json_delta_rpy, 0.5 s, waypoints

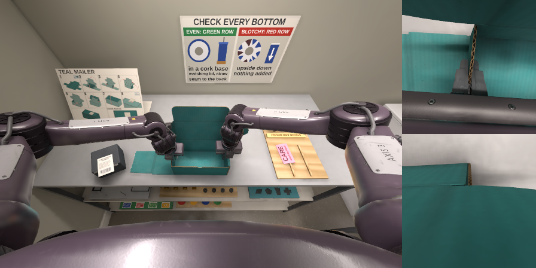R 465 -120 32, 1 0 -100, 2 -100 0, 10. L 469 127 57, 28 -2 -96, -5 -100 0, 2. Base. Head 0 54. Camera 124 1 706, 58 0 -81, 0 -100 0

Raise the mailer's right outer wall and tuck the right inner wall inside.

{"right": {"position": {"x": -2.1, "y": -0.9, "z": -12.1}, "rotation": {"roll": -0.1, "pitch": 0.4, "yaw": 0.5}, "grip": 0.06}, "left": {"position": {"x": 1.2, "y": 0.3, "z": -0.7}, "rotation": {"roll": -0.2, "pitch": 0.2, "yaw": 0.7}, "grip": 0.19}, "base": {"forward": -0.6, "left": 0.3, "turn_left": 0.0}}
